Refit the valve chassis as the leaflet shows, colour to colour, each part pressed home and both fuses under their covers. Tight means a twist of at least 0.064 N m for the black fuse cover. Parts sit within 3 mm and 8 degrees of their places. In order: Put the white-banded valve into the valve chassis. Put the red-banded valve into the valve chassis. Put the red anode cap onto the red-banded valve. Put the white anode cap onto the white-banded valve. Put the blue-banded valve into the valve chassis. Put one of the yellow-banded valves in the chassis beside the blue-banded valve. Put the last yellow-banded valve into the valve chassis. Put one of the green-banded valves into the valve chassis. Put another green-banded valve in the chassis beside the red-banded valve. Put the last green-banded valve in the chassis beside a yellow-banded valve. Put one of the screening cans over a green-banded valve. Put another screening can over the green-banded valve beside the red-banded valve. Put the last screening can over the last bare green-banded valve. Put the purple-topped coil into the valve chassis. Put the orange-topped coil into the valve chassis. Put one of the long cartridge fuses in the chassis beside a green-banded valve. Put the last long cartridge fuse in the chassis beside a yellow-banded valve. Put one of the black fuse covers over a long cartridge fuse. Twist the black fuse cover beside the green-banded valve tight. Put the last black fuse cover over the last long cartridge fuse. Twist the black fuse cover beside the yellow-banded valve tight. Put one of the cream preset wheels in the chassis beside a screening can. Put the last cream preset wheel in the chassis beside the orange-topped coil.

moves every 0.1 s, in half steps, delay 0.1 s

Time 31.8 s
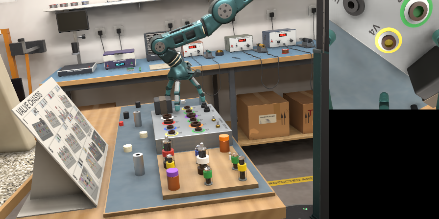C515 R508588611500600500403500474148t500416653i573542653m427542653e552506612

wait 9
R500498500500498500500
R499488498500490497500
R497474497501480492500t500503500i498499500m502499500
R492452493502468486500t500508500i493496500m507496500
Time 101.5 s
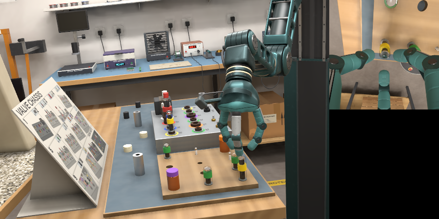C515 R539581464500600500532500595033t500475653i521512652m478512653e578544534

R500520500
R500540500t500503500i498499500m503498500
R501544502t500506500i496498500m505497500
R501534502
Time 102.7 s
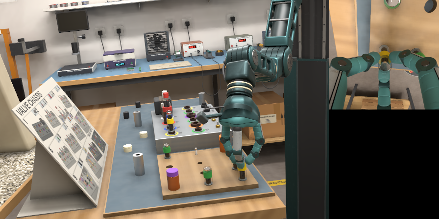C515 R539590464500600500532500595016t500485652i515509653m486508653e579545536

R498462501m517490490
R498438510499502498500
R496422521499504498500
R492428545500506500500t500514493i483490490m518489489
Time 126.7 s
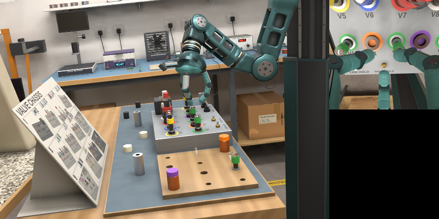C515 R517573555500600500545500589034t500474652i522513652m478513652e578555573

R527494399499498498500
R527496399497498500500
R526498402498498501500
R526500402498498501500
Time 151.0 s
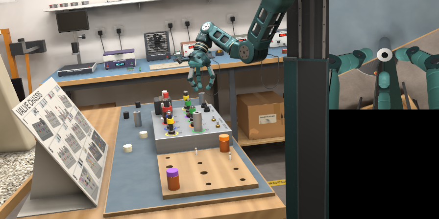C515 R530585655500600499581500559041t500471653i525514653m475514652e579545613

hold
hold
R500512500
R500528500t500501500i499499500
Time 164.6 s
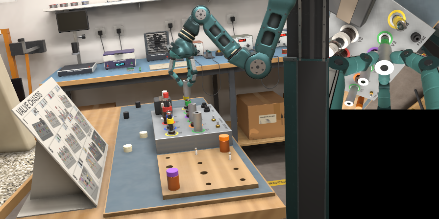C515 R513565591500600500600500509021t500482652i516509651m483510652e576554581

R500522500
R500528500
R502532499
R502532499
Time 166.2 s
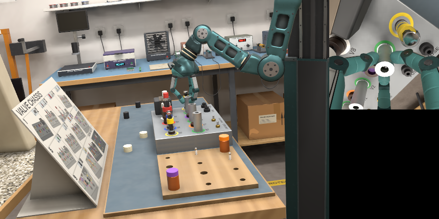C515 R513582591499600500600501509021t500482651i517510651m483510651e586556579

hold
hold
R502510499
R502502499t500513494i483490491m517490491
R502502499t500505498i494497498m506496498
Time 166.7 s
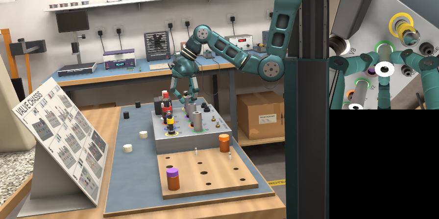C515 R513581591499600500600501509021t500482651i516510651m483510651e586557579

Rt500500499i501500500m499500500
Rt500499500
Rt500499500i501501500m499501500
Rt500498500i501501500m498501500
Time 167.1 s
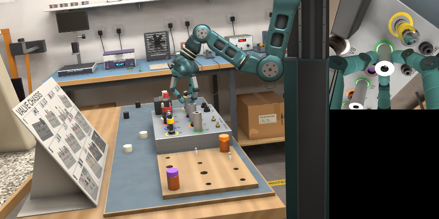C515 R513581591500600500600500509025t500480651i518511652m482511651e586557579

Rt500497500i503502500m497502500
Rt500497499i503502499
Rt500497500i502501500m499500500
Rt500497500i502501500m499501500
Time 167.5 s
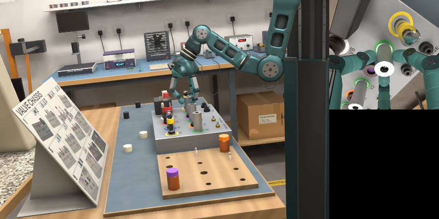C515 R513582591500600500600500509031t500477652i521512652m479512651e586557579

R500496500t500497501i502501501m498501501
R498480501
R499460498t500497501i503502501m497502501
R497444487500496500500
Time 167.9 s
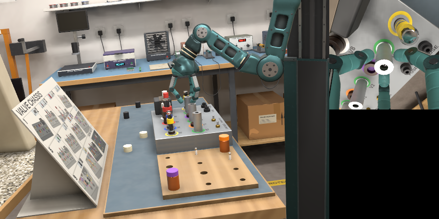C515 R513581591500600500600500509035t500474652i522513652m478513652e585556579

R496438470500490500500t500498500
R492444442500482500500
R488456415499476498500m499501500
R487472400499474498500
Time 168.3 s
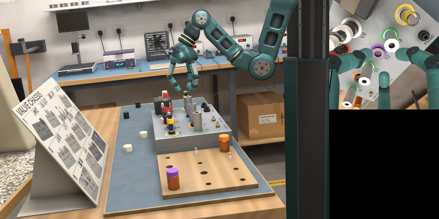C515 R512567584499600500599501517040t500471652i525514653m476514652e578554579

R487484395500470500500
R489492394500470500500
R487496395499470498500
R486498393497470500500
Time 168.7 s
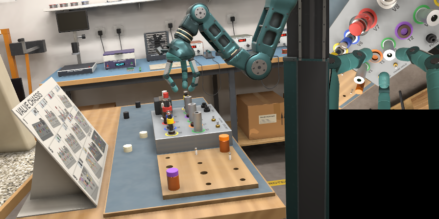C515 R509563565500600501594500535041t500471652i525514653m475515652e572552572

R487500395498472501500
R487500395498474501500
R486500393497476500500
R486500393497476500500
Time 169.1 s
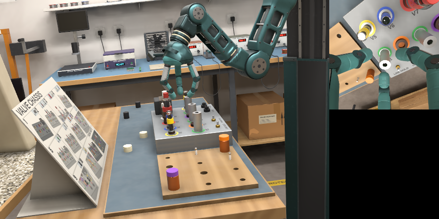C515 R506563538500600501583500556041t500471652i525514653m475515652e567550563

R486500393498476501500
R487500395498478501500
R487498395498480501500
R487498395498484501500
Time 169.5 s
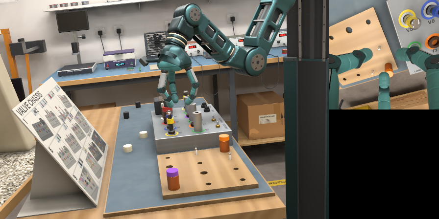C515 R503563515500600500571499570041t500471652i525514653m475515652e562545552

R486500393498488501500
R484502394498488501500
R486502396498486501500
R486504396498486501500
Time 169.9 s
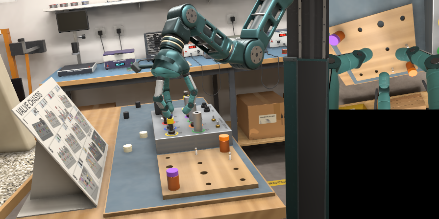C515 R500563491500600501563499578041t500471652i525514653m475515652e558536540

R486508396498488501500
R486514403498490501500
R488520418498492501500
R492526445498494501500
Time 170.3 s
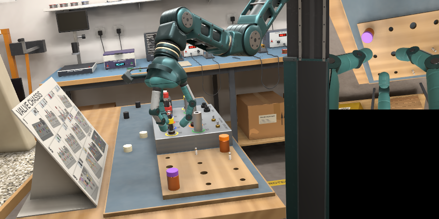C515 R498564471501600501556499583041t500471652i525514653m475515652e553524527

R494528474
R495518494496498501500
hold
R498500501
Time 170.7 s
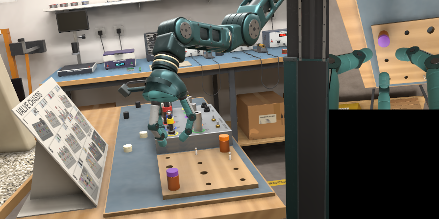C515 R497570460501600500552499585041t500471652i525514653m475515652e552518522

hold
R500502500
R500512500e500510500
R498526501e500526500
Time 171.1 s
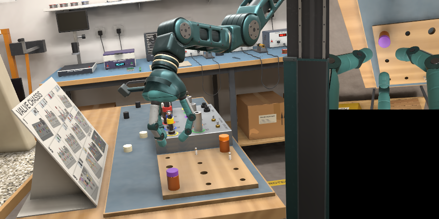C515 R497570461500600500552500585041t500471652i525514653m475515652e552518523

R498540501e500540500
R500548500e500544500
R500550500e502542499
R500544500e502540499
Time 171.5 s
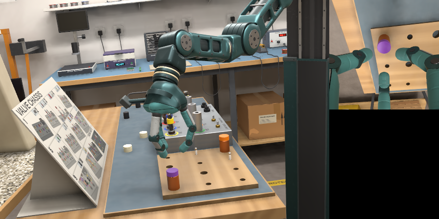C515 R496578461500600500552500585041t500471652i525514653m475515652e552525523

R500530500e500540500
R500512500e499524498
hold
hold
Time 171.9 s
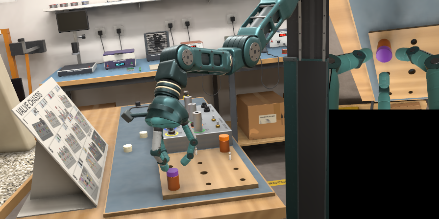C515 R497585461500600500552500585041t500471652i525514653m475515652e552533523

hold
hold
R500518500
R500534500t500502500i497499500m502499500
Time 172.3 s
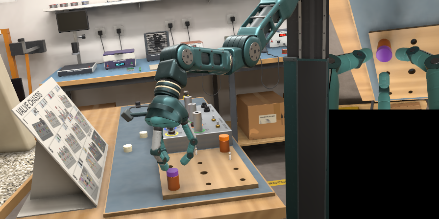C515 R496585461500600500552500585041t500471652i525514653m475515652e552533523

R501536502t500504500i496497500m504498500
R501528502t500504500
R500516500t500504500i495497500m504498500
Rt500504500i495497500m504498500
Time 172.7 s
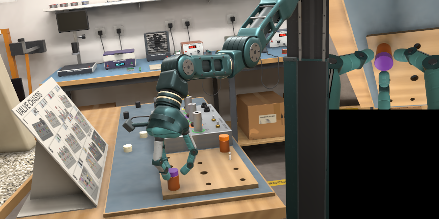C515 R497592461501600500552500585034t500474652i522513653m477513652e552533523

Rt500504500i495497500m504498500
Rt500504500i495497500m504498500
Rt500499500i499500499m504498500
Rt500504498i493496496m506497497
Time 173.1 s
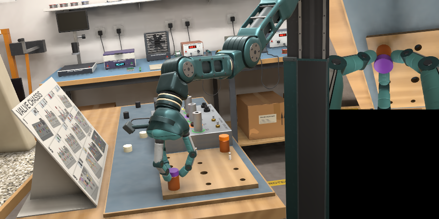C515 R496592461500600500552500585026t500478653i518510653m481511653e552533523

Rt500513494i483490490m515491491
Rt500516492i480488488m518489489
R500496500t500515493i481489489
R500484500t500514494e500484500
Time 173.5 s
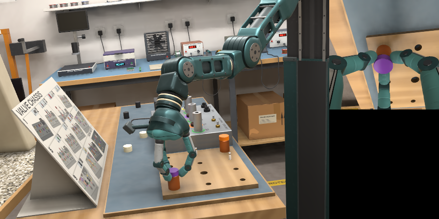C515 R497592461500600500552500585023t500479652i516509652m483510652e552533523

R500468500e500466500
R500452500e500458500
R501446502e500458500
R501452502e500458500
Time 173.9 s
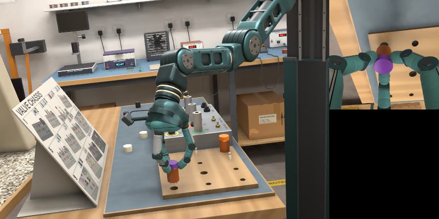C515 R496587461500600500552500585023t500480652i516509652m483510652e552528523

R500458500e500456500
R500458500e499458498
R500462500e500458500
R500476500e500462500
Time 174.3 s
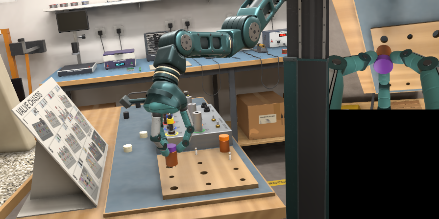C515 R497575461500600500552500585023t500480652i516509652m483510652e552518523

hold
hold
hold
hold
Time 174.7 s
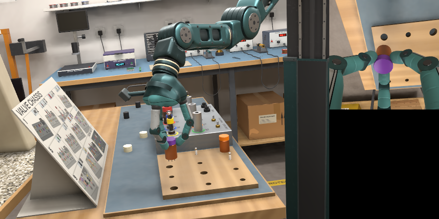C515 R497573461500600500552500585023t500480652i516509652m483510652e552513523

hold
R501478504501500502500
R500456510
R504446527
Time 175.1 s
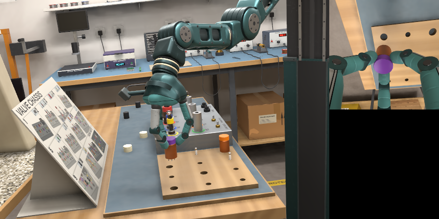C515 R497571461500600500552500585023t500480652i516509652m483510652e552514523

R507448551500498500500i482489490
R511462578t500515493i481488489m518489489
R515480598502498499500t500517492i478487487m521487488
R517494607502496499500t500519490i476485484m523486485
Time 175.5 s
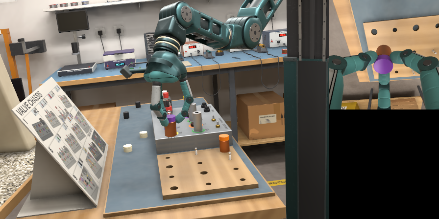C515 R498560471499600500551501586023t500480652i516509652m483510652e554522530

R517500607t500520490i475485484m524485485
R516500606503496497500i475485484m524485484
R516500606i475485484
R516502606502498499500
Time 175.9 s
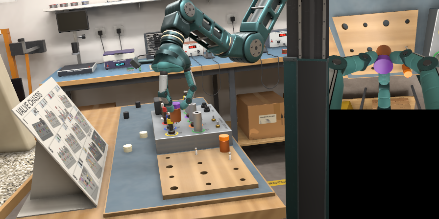C515 R502559495499600500549501587022t500480651i516509652m483510651e558534543

R517502607500496497500
R517500607
R515500608502496499500
R516500606
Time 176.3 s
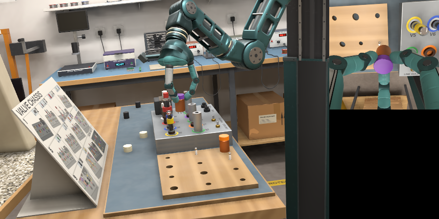C515 R505559518499600499547501588022t500480651i516509652m483510651e562541556

R516500606502496499500
R516502606
R516502606502500499500
R515500601502512499500
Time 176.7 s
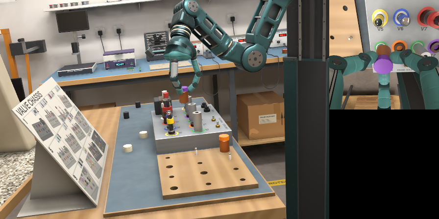C515 R509559541499600500545501589022t500480651i516509652m483510651e566545567

R515500596502524499500
R515504596502526499500
R515512596502520499500
R511526578502504499500
